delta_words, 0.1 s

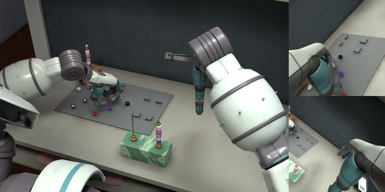R 151 765 992, 0 100 0, 26 0 96, 119, tips 21 -14 152, 30 130 154, 6 130 155. L -167 1041 1296, 1 100 0, -77 1 -64, 8, tips 24 -38 133, 26 -78 135, 9 -54 93. Base. Camera 1071, -2 61 79, 100 3 0

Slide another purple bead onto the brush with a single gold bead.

R right 0t500500500i500500500 L down 1 tipaway 0 close 1t500500500i500500500m500500500
